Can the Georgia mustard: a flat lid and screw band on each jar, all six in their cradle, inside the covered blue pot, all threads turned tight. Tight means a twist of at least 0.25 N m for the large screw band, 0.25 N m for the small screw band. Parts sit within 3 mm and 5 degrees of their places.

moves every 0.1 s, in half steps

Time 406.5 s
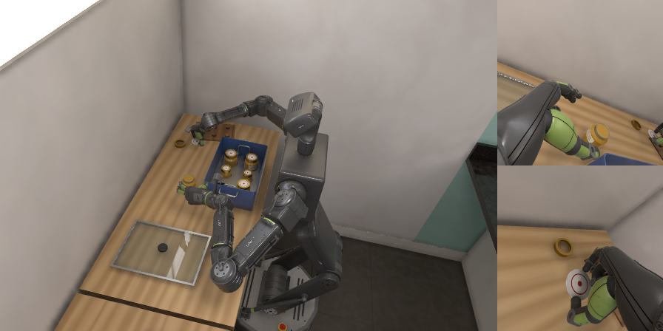C543 R461815625500600500446500584030t515516608i516577608m506545564r490541557l478541552e542762642 L468788526486544589599500516090t515506624i523401625m506401625r490460566l479461560e509775412

R497486386
R499484386
R499484388
R499486388e437504441
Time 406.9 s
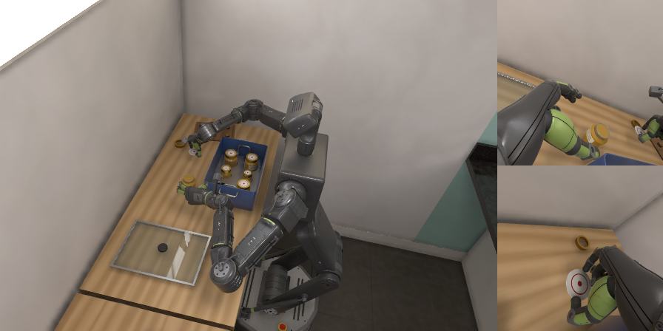C543 R460812601500600500446500584030t515516608i516577608m506545564r490541557l478541552e530763633 L468788526486543589599500516090t515506624i523401625m506401625r490460566l479461560e508775412

R499486388
R498486392e439492433
R499490404500500500500e447476439
R500494420e454464446
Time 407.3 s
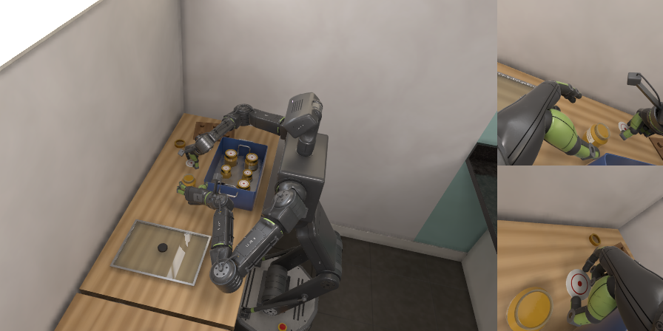C543 R459810578500600500446500584030t515516608i516577608m506545564r490541557l478541552e517761619 L468788526485543589599500516090t515506624i523401625m506401625r490460566l479461560e508775412

R501504447e470472461
R502514469e483482477
R502512487e491490487
hold
